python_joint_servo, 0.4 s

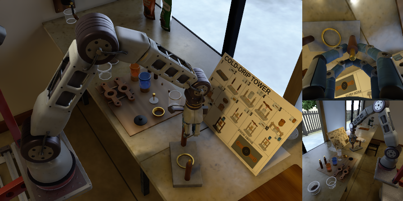R joints 18 27 105 0 48 -78, 816 -164 119, -1 0 -100, 50 87 0, 15, tips 18 -15 145, 18 16 146, -18 5 142, -18 -5 142. Torso joints 315. Base. Camera 279 -761 1089, 36 60 -71, 85 -52 0
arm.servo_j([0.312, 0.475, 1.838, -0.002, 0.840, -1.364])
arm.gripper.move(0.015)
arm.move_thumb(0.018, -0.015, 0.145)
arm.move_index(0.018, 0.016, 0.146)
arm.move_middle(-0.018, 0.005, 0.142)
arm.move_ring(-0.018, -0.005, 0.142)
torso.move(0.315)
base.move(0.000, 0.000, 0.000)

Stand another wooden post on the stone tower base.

arm.servo_j([0.312, 0.491, 1.847, -0.002, 0.814, -1.364])
arm.gripper.move(0.001)
arm.move_thumb(0.018, 0.003, 0.137)
arm.move_index(0.018, -0.011, 0.133)
arm.move_middle(-0.018, -0.011, 0.133)
arm.move_ring(-0.018, 0.011, 0.133)
